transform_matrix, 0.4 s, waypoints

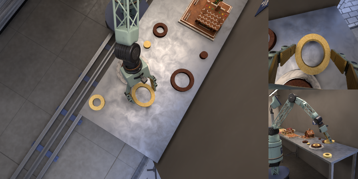R 885 -400 114, 49 -1 -87, 0 -100 1, 130. Base. Camera 974 -522 1110, -14 9 -99, 52 86 1
matrix: 0.873 0.002 0.487 0.885 0.008 -1.000 -0.009 -0.400 0.487 0.011 -0.873 0.114; gripper: 0.130
base: 0.000 0.000 0.000

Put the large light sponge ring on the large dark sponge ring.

matrix: 0.884 -0.002 0.468 0.745 -0.002 -1.000 0.000 -0.369 0.468 -0.001 -0.884 0.110; gripper: 0.129
